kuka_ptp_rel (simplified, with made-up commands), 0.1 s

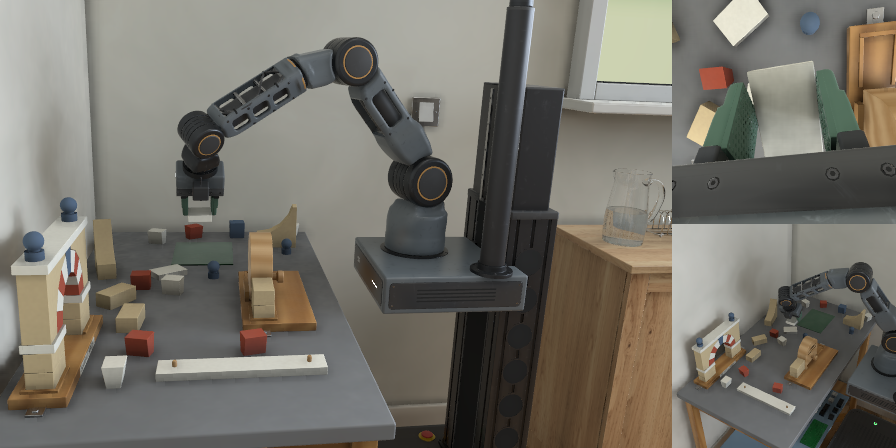R joints -13 31 92 -33 67 115, 549 19 190, 4 -50 -87, -100 -7 0, 47. Torso joints 466. Base. Camera 504 1375 510, -18 -95 -25, -98 17 5

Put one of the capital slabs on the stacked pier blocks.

PTP_REL {A1 -2.85, A2 -0.92, A3 0.72, A4 1.44, A5 2.00, A6 2.67}
GRIP(37.3)
